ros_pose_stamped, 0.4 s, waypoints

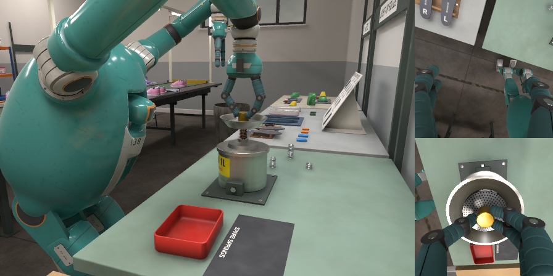R 446 -74 203, 0 -1 -100, 96 -27 0, 16, tips 0 -17 144, 12 16 145, -12 17 146. L 353 361 322, 0 0 -100, 0 -100 0, 126, tips 0 75 145, 12 -74 147, -12 -74 147. Base. Camera 440 -880 333, -10 97 -24, 99 11 -1
right_pose: {position: {x: 0.4457, y: -0.0739, z: 0.2030}, orientation: {x: 0.795, y: 0.606, z: -0.003, w: 0.002}}
right_gripper: {position: 0.0164}
right_thumb: {thumb_x: 0.0000, thumb_y: -0.0170, thumb_z: 0.1441}
right_index: {index_x: 0.0115, index_y: 0.0162, index_z: 0.1455}
right_middle: {middle_x: -0.0115, middle_y: 0.0168, middle_z: 0.1458}
left_pose: {position: {x: 0.3531, y: 0.3615, z: 0.3218}, orientation: {x: 1.000, y: 0.000, z: 0.000, w: 0.001}}
left_gripper: {position: 0.1261}
left_thumb: {thumb_x: 0.0000, thumb_y: 0.0751, thumb_z: 0.1454}
left_index: {index_x: 0.0115, index_y: -0.0741, index_z: 0.1465}
left_middle: {middle_x: -0.0115, middle_y: -0.0741, middle_z: 0.1465}
base: {forward: 0.0000, left: 0.0000, turn_left: 0.000}

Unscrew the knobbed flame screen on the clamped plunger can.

right_pose: {position: {x: 0.4466, y: -0.0757, z: 0.2031}, orientation: {x: 0.459, y: 0.888, z: -0.003, w: -0.002}}
right_gripper: {position: 0.0018}
right_thumb: {thumb_x: 0.0000, thumb_y: 0.0106, thumb_z: 0.1289}
right_index: {index_x: 0.0115, index_y: -0.0051, index_z: 0.1361}
right_middle: {middle_x: -0.0115, middle_y: -0.0055, middle_z: 0.1354}
left_pose: {position: {x: 0.3535, y: 0.3612, z: 0.3220}, orientation: {x: 1.000, y: 0.000, z: 0.000, w: 0.001}}
